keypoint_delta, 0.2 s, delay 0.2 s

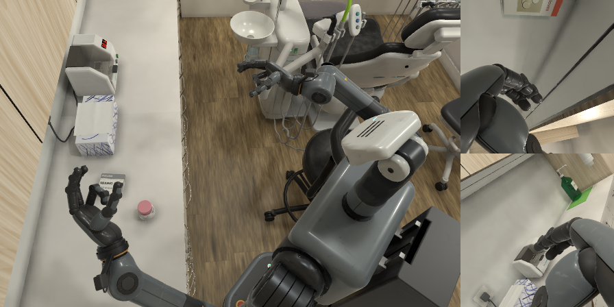R 95 707 729, -94 19 -29, -30 -5 95, 91, tips 17 -7 123, 28 100 125, 6 100 125, -13 41 67. L -234 607 318, 26 -67 70, 92 -4 -38, 72, tips 17 -2 124, 27 -90 125, 6 -92 125, -13 -40 67. Camera 1156, 5 84 55, 100 -6 0

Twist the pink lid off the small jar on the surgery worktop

R445529472531517476499512463t500500500i500500500m500500500r500500501 L514548565431424408470456448t500499500i500499500m500501500r500499500
